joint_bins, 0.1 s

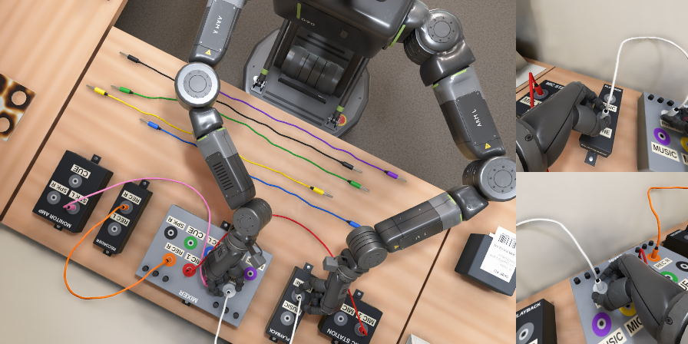R joints 99 -4 -100 51 -141 57 -43, 762 79 64, 52 49 -70, 70 -71 2, 15, tips 17 26 124, 15 70 126, 6 42 70, -10 40 65, -22 39 58. L joints 97 52 -93 90 47 -41 109, 699 241 70, 41 -56 -72, -82 -57 -2, 5, tips 17 -34 124, 17 -62 126, 7 -45 63, -10 -43 56, -22 -42 51. Torso joints 174. Base. Camera 584 54 1150, -10 -4 -99, -45 89 1

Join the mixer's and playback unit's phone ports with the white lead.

133 134 129 139 130 134 129 54 128 128 128 128 128 128 128 128 129 128 128 129 128 128 128 131 131 129 132 132 125 125 41 128 128 128 128 128 128 128 128 129 128 129 130 128 128 130 128 128 128 128
